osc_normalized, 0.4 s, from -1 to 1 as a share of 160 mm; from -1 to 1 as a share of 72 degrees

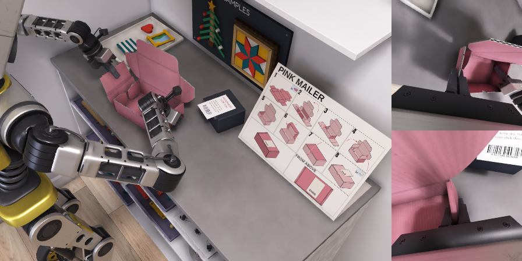R 518 -136 27, 56 8 -83, 14 -99 -1, 9. L 456 121 111, 31 -30 -90, 13 -93 35, 2. Base. Camera -92 -868 1090, 45 46 -77, 71 -70 -1

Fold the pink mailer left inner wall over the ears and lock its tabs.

[0.000, 0.000, 0.000, 0.000, 0.000, 0.000, 0.99, -0.017, 0.113, 0.048, 0.021, 0.005, -0.001, 0.45, 0.000, 0.000, 0.000]
